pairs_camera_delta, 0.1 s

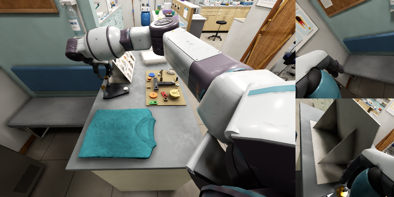R -303 -160 794, 1 70 72, 64 -55 54, 34, tips 21 31 153, 33 85 154, 9 85 154. L -562 -76 218, 0 70 72, 73 49 -48, 119, tips 22 14 152, 30 -130 154, 6 -130 154. Base. Head -47 45. Camera 569, 0 -70 -71

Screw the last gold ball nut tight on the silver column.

R: position x=+2 y=-1 z=-1 rotation rx=+0.0 ry=-17.5 rz=-17.8 thumb thumb_x=+0 thumb_y=+0 thumb_z=+0 index index_x=+0 index_y=+0 index_z=+0 middle middle_x=+0 middle_y=+0 middle_z=+0 | L: position x=+1 y=-1 z=+0 rotation rx=+0.0 ry=-0.1 rz=+0.1 | base forward=+0 left=+0 turn_left=+0.0
